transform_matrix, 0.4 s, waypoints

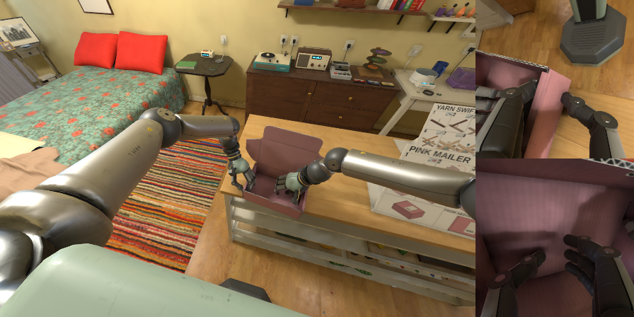R 570 -70 848, 15 34 -93, -1 94 34, 26, tips 0 -22 144, 23 21 147, 0 21 146, -23 22 146. L 530 90 853, -44 -46 -77, -11 88 -47, 7, tips 0 17 144, 23 -8 146, 0 -8 145, -23 -13 146. Base. Head 15 49. Camera 123 22 1533, 63 17 -76, 26 -97 0
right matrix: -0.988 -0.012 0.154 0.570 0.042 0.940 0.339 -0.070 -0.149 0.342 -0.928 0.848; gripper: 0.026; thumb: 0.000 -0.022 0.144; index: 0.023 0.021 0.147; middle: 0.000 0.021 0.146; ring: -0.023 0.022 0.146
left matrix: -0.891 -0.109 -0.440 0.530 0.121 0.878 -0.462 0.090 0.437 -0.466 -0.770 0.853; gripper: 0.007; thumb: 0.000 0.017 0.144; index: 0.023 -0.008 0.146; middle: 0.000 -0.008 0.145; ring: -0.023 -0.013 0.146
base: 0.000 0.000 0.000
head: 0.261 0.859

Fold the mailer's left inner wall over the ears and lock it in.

right matrix: -0.991 -0.004 0.133 0.563 0.042 0.939 0.343 -0.072 -0.127 0.345 -0.930 0.835; gripper: 0.043; thumb: 0.000 -0.039 0.148; middle: 0.000 0.022 0.146
left matrix: -0.877 -0.142 -0.459 0.529 0.112 0.868 -0.483 0.085 0.467 -0.476 -0.745 0.839; gripper: 0.000; thumb: 0.000 0.000 0.137; index: 0.023 -0.002 0.143; middle: 0.000 -0.002 0.142; ring: -0.023 -0.003 0.143
base: 0.000 0.000 -0.001
